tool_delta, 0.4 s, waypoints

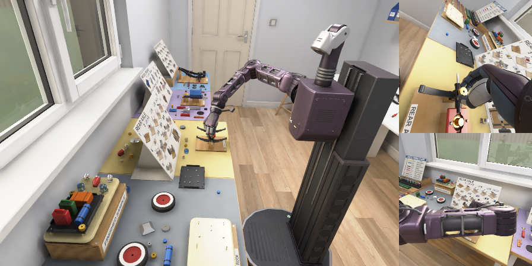R 86 642 1083, 0 100 1, -52 1 -86, 14, tips 12 26 104, 19 52 104, 5 52 105, -8 34 49, -18 33 44. Base. Camera 734, 2 50 86, 100 -3 0

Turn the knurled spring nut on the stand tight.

R500501499499499500502t500498500i500502500m500502500r500500500l500500499 B500500500
